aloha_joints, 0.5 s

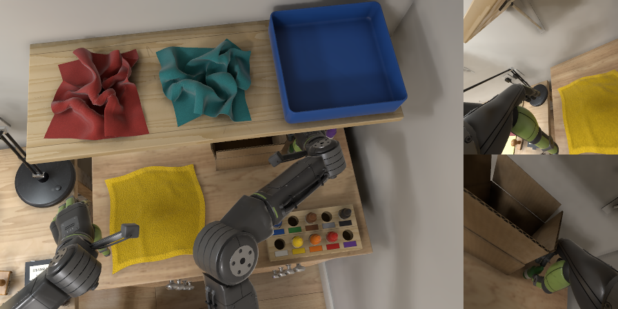R joints 129 12 110 82 -96 -56 -74, 452 -606 64, 0 0 -100, 92 -39 0, 22, tips 15 29 125, 24 66 125, 7 65 125, -10 40 66, -22 39 59. L joints 114 0 -77 78 -106 100 -105, 482 -94 177, 0 0 -100, -100 0 0, 96, tips 15 12 123, 21 -106 124, 4 -106 125, -13 -107 122, -28 -104 102. Torso joints 241. Base. Camera 230 -273 1044, 27 -17 -95, -50 -87 1
[1.988, -0.006, -1.341, 1.355, -1.847, 1.742, -1.830, 1.00, 0.015, 0.012, 0.123, 0.021, -0.106, 0.124, 0.004, -0.106, 0.125, -0.013, -0.107, 0.122, -0.028, -0.104, 0.102, 2.247, 0.203, 1.923, 1.436, -1.682, -0.984, -1.284, 0.23, 0.015, 0.029, 0.125, 0.024, 0.066, 0.125, 0.007, 0.065, 0.125, -0.010, 0.040, 0.066, -0.022, 0.039, 0.059, 0.241, 0.000, 0.000, 0.000]

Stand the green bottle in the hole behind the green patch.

[1.987, -0.006, -1.341, 1.355, -1.847, 1.742, -1.830, 1.00, 0.015, 0.012, 0.123, 0.021, -0.106, 0.124, 0.004, -0.106, 0.125, -0.013, -0.107, 0.122, -0.028, -0.104, 0.102, 2.247, 0.203, 1.923, 1.436, -1.683, -0.984, -1.285, 0.07, 0.015, 0.035, 0.124, 0.024, 0.058, 0.125, 0.007, 0.056, 0.125, -0.010, 0.040, 0.066, -0.021, 0.039, 0.059, 0.241, 0.000, 0.000, 0.000]
